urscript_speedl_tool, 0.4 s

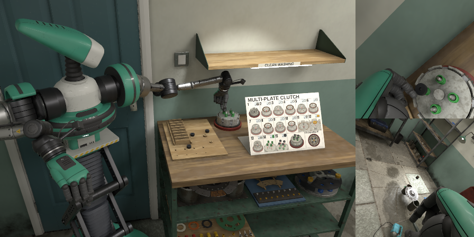R -252 524 566, 10 99 -9, 80 -13 -58, 5, tips 15 32 125, 16 61 126, 7 43 74, -10 40 66, -21 39 59. L 274 684 1521, 1 98 -21, 11 -21 -97, 26, tips 15 -18 125, 15 -74 125, 7 -44 74, -10 -40 66, -21 -39 60. Base. Camera 801, 0 44 90, 100 0 0

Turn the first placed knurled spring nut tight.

speedl(in_tool([0.000, 0.000, 0.000, 0.00, 0.00, 0.00]), a=5) # right
rq_move(242) # right
set_thumb([0.000, 0.000, 0.000]) # right
set_index([0.000, 0.000, 0.000]) # right
set_middle([0.000, 0.000, 0.000]) # right
set_ring([0.000, 0.000, 0.000]) # right
set_little([0.000, 0.000, 0.000]) # right
speedl(in_tool([0.027, -0.033, -0.005, 0.00, 0.00, 0.00]), a=5) # left
rq_move(183) # left
set_thumb([0.000, 0.000, 0.000]) # left
set_index([0.000, -0.003, 0.001]) # left
set_middle([0.000, 0.000, 0.000]) # left
set_ring([0.000, 0.000, 0.000]) # left
set_little([0.000, 0.000, 0.000]) # left
set_base([0.000, 0.000, 0.000])
